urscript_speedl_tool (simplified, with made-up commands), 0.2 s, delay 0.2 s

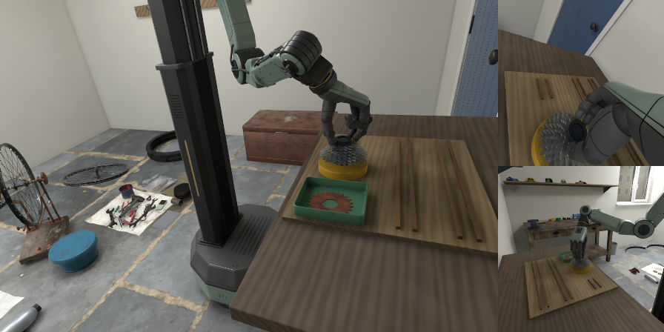R 211 337 727, 0 100 0, 95 0 30, 45, tips 19 24 149, 31 89 149, 8 88 150, -13 49 79. Base. Camera 1298, -6 48 88, 99 12 0

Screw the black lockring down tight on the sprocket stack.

speedl(in_tool([0.003, 0.003, -0.002, 0.00, 0.00, -0.52]), a=5)
rq_move(154)
set_thumb([0.000, 0.000, 0.000])
set_index([0.000, 0.000, 0.000])
set_middle([0.000, 0.000, 0.000])
set_ring([0.000, 0.000, 0.000])
set_base([0.000, 0.000, 0.00])
